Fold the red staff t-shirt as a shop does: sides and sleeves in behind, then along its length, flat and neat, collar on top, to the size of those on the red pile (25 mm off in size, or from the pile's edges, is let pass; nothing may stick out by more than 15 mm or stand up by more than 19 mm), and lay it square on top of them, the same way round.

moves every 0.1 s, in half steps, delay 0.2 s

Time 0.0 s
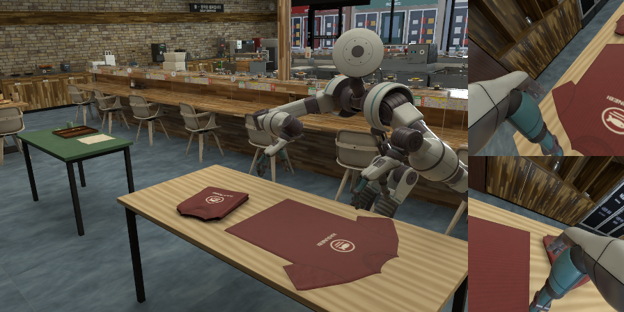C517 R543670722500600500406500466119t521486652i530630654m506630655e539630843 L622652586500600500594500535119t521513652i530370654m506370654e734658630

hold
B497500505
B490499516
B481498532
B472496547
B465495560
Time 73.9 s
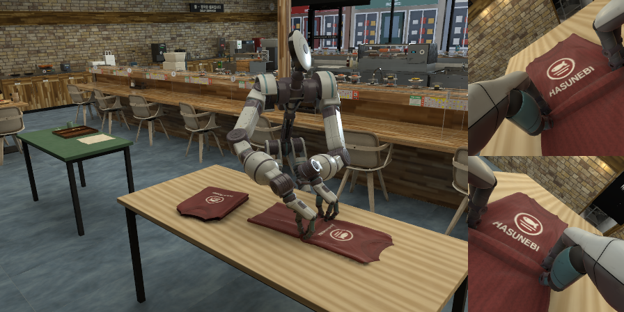C517 R573719649501600499577499436001t521540654i530561654m505562654e501641761 L605719687500600499423500564003t522460654i530438655m506435654e646684802

Lt504460483m501513494
Rt506541482
hold
Lt504459483
hold
hold
Lm502513493
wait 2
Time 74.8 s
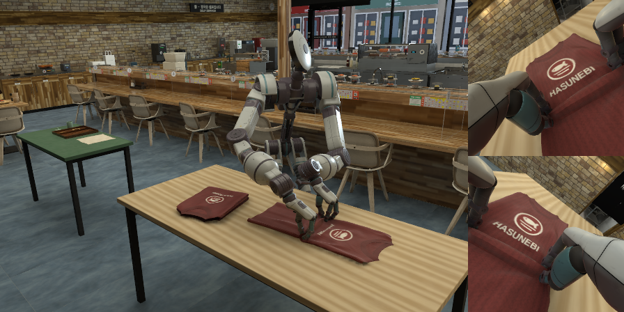C517 R573719649500600500577499436000t521542654i530562654m503561654e501641761 L605719687500600499423501564003t522460654i530438655m506435655e646684802

hold
R501504497 L502504499
R502498496 L503498498499500498500
R504488495499500498500 L506490494
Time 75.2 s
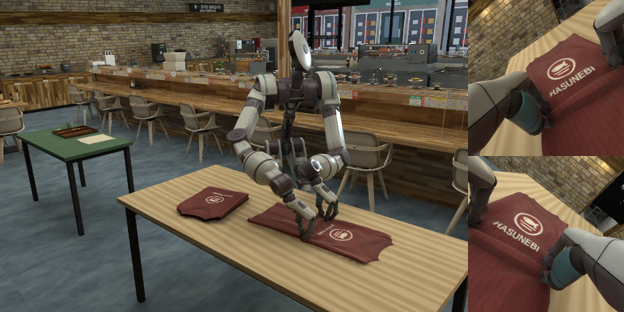C517 R573719649500600500577500436000t521542654i530562654m503561654e501641761 L605719687500600499423500564003t522460654i530438655m508435655e646684802

R506480494t505541482 L507480493
R509472492499500498500e498484494 L509472492499500498500e510486486
R515466490498500497500e502482492 L512468490498500497500
R519462485 L519462485498500497500
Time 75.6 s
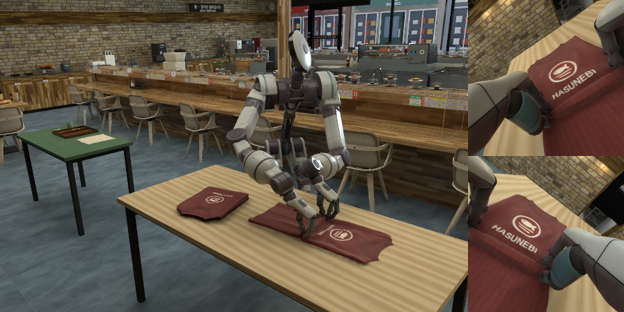C517 R574715647501600499577498436000t521543654i530562655m503560654e500639760 L606715686501600499423502564003t522459654i530437655m508435655e647682800

R521460481498500497500 L522460483498500497500
R526460478497500495500 L525460479498500497500
R526462478 L526462478498500497500
R525462476496500498500 L528462477497500495500
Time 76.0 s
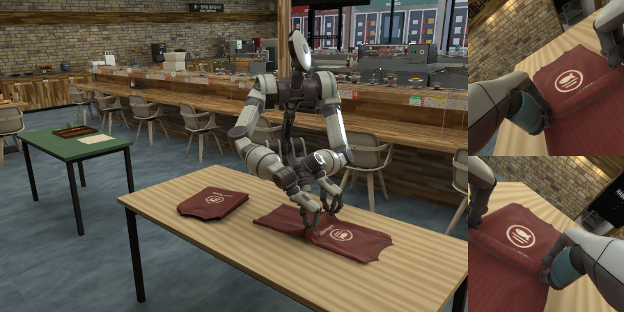C517 R579706643505600497577495436000t521543654i530562655m503560654e503636758 L612706682504600497423505564003t522459654i530437655m508435655e650679797

R526460478495500496500 L528460477497500495500
R526460478495500496500 L526460481497500495500
R524458478495500496500 L523460480495500496500
R525458479497500495500 L525458479495500496500
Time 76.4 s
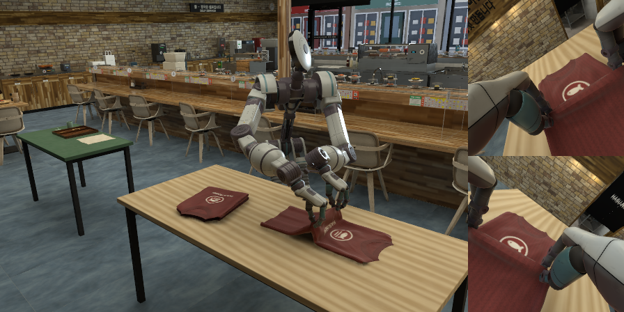C517 R585697638507600494577491437000t521543654i530562655m503560654e508633755 L617697677507600494424509564003t522459654i530437655m508435655e652675793

R524460482497502495500e517478489 L526458481497500495500e519478481
R523460480495502496500 L524458482497500495500e519476481
R521456481495500496500 L523458480497500495500
R521462484 L520464482498500497500
